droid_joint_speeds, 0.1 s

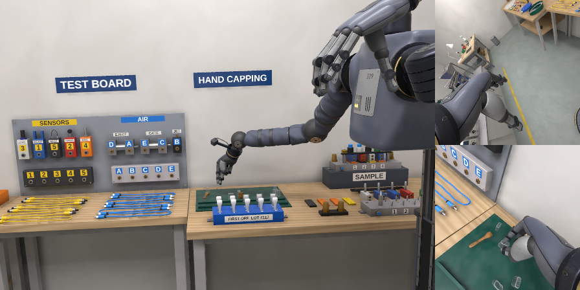R joints 5 50 7 66 26 -54 66, 472 -686 63, 23 11 -97, 27 -96 -5, 1, tips 15 34 124, 17 57 126, 6 44 67, -10 41 59, -21 40 53. L joints 68 122 -30 139 112 -74 29, 292 365 485, 0 0 -100, -100 0 0, 96, tips 15 12 123, 21 -106 124, 4 -106 125, -13 -107 122, -28 -104 102. Torso joints 807. Base. Camera 539 986 505, -4 -99 -17, -100 4 -4

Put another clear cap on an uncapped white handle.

[-0.32, -0.13, 0.16, 0.84, -0.20, -0.66, 0.56, 1.00, 0.000, 0.000, 0.000, 0.000, 0.000, 0.000, -0.001, 0.000, -0.013, 0.000, 0.000, 0.000, 0.000, 0.000, 0.000, -0.01, -0.01, 0.01, 0.00, 0.00, 0.00, 0.01, 0.00, 0.000, 0.000, 0.000, 0.000, 0.000, 0.000, 0.000, 0.000, 0.000, 0.000, 0.000, 0.000, 0.000, 0.000, 0.000, 0.000, 0.000, 0.000, 0.00]
